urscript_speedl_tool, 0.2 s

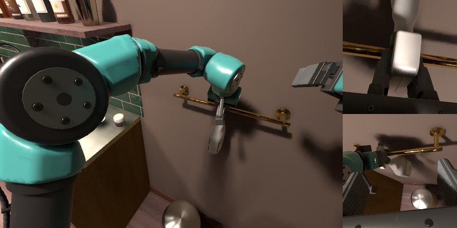R 307 143 285, 5 47 88, 92 32 -22, 94. L 193 317 493, 27 84 47, -87 0 49, 24. Camera 607, 0 59 81, 100 0 0

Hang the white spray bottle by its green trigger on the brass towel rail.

speedl(in_tool([0.000, 0.000, 0.000, 0.00, 0.00, 0.00]), a=5) # right
rq_move(0) # right
speedl(in_tool([0.005, 0.000, 0.011, 0.00, 0.00, 0.00]), a=5) # left
rq_move(149) # left
